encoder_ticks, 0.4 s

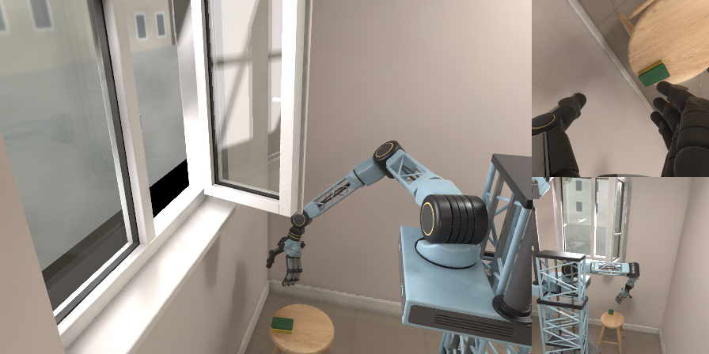R joints 77 89 48 88 -60 31 -156, 627 -384 659, 28 29 -91, -81 59 -7, 117, tips 0 -71 176, 30 69 178, 0 69 179, -30 69 178. Torso joints 603. Camera 305 1012 1773, 24 -88 -41, -96 -27 0
2924,3062,2590,3053,1363,2397,270,117,0,-71,176,30,69,178,0,69,179,-30,69,178,603

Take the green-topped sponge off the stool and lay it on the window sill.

2895,3101,2599,3030,1312,2487,95,118,0,-72,176,30,69,178,0,69,178,-30,69,179,607
